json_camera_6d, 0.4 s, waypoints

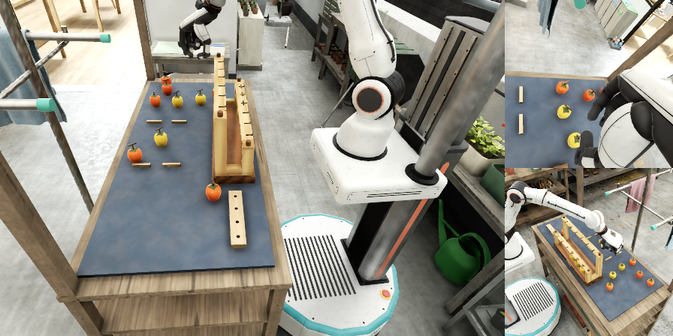R -221 -430 1170, 0 82 57, -85 -30 44, 9, tips 24 45 155, 25 89 156, 9 62 105, -14 57 93, -30 56 85. Base. Camera 1484, 6 -76 -64
{"arm": {"position": [-0.221, -0.430, 1.170], "rotation": [-0.533, 0.478, -0.698, -0.846, -0.305, 0.437], "gripper": 0.009, "thumb": [0.024, 0.045, 0.155], "index": [0.025, 0.089, 0.156], "middle": [0.009, 0.062, 0.105], "ring": [-0.014, 0.057, 0.093], "little": [-0.030, 0.056, 0.085]}, "base": [0.000, 0.000, 0.000]}

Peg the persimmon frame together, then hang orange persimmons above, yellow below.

{"arm": {"position": [-0.327, -0.353, 1.273], "rotation": [-0.754, 0.389, -0.529, -0.655, -0.509, 0.559], "gripper": 0.010, "thumb": [0.024, 0.044, 0.155], "index": [0.024, 0.088, 0.156], "middle": [0.009, 0.062, 0.105], "ring": [-0.014, 0.057, 0.093], "little": [-0.030, 0.056, 0.085]}, "base": [0.000, 0.000, 0.000]}
